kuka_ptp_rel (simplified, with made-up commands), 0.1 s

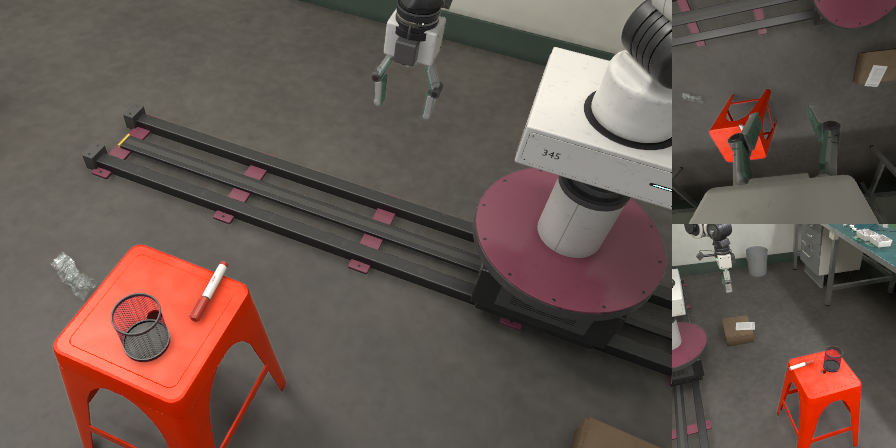R joints 50 9 125 1 90 -51, 357 -391 797, 1 0 -100, -1 100 0, 70. Torso joints 65. Camera 1153 -203 1447, -60 -22 -77, -39 92 4

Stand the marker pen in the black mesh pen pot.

PTP_REL {A1 0.18, A2 2.80, A3 0.19, A4 0.78, A5 -0.22, A6 -0.48}
GRIP(48.3)
